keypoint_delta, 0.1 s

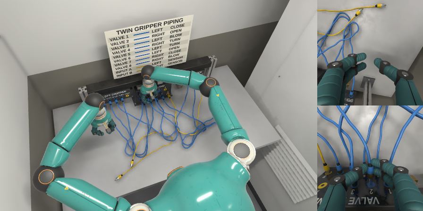R -34 1031 765, 0 100 3, -93 0 -36, 6, tips 0 -12 145, 12 10 147, -12 13 147. L -229 927 502, -1 100 0, -85 0 -53, 15, tips 0 17 146, 12 -16 146, -12 -15 147. Base. Camera 1128, 2 82 58, 100 -2 0

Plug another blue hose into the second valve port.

R500500500494500498506500503t500514494i500489495m500488495 L500500500t500501500i500499500m500500500 B500500500
